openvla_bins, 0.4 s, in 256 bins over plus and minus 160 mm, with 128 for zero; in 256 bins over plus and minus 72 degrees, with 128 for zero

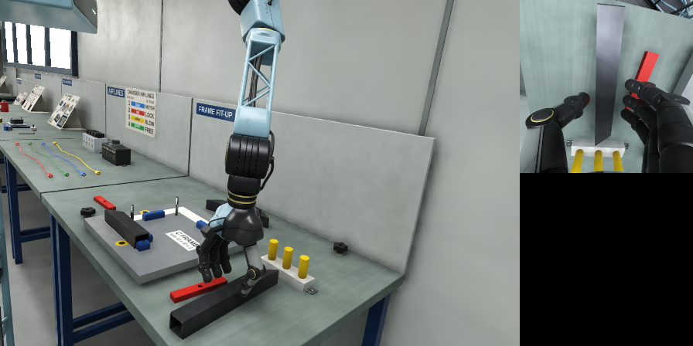R -65 231 752, -15 95 27, -75 -29 59, 57, tips 0 -41 176, 30 40 178, 0 39 178, -30 40 178. Camera 481, 10 -97 -24

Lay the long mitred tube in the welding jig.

126 144 131 128 128 128 96 128 128 128 128 128 128 128 128 128 128 128 128
